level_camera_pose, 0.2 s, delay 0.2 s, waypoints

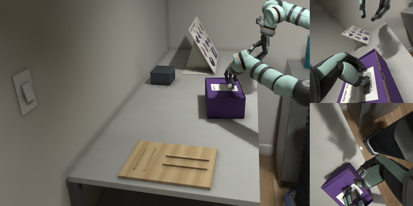R 417 460 1457, -82 57 -5, 57 82 -3, 17, tips 12 25 104, 18 54 105, 4 54 105. L 315 553 1370, 3 97 25, 26 24 -94, 21, tips 12 -23 104, 18 -57 105, 4 -57 105. Base. Camera 666, -2 42 91, 100 5 0
R604615614418557495557582497017t500500500i500500500m500500500 L579638592503597525526524406021t500500500i500500500m500500500 B500500500

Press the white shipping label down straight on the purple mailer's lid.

R604614614418557495557582497045t500486500i500514500m499514500 L579632589502597526526524406048t500515500i500489500m500489500
